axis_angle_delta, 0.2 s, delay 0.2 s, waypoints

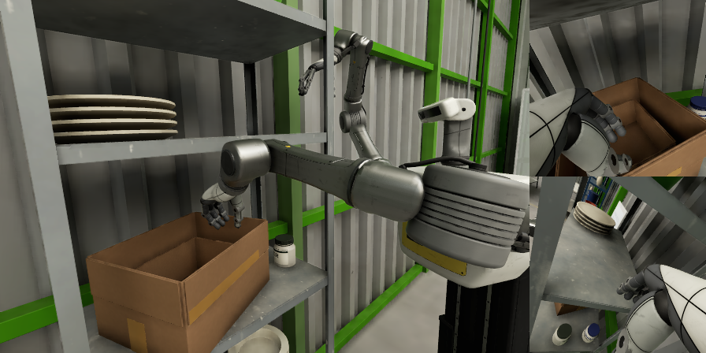R 293 -359 624, 8 7 -99, 100 2 8, 104, tips 9 -10 133, 25 112 135, 7 113 135, -11 113 131. L 683 -77 263, -23 -35 -91, -70 71 -9, 27, tips 15 -29 135, 25 -72 136, 6 -72 136, -11 -73 131. Camera 747 580 479, -24 -96 -16, -97 24 -4

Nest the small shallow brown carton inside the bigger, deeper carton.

right position: 0.0 0.0 0.0; rotation: 0.21 0.78 -0.59 0.3
left position: -2.7 2.3 3.3; rotation: -0.67 -0.75 0.00 7.0; gripper: 4.6; thumb: -0.2 1.1 0.0; index: 0.0 -1.1 0.0; middle: 0.0 -1.2 0.0; ring: 0.0 -1.1 0.0
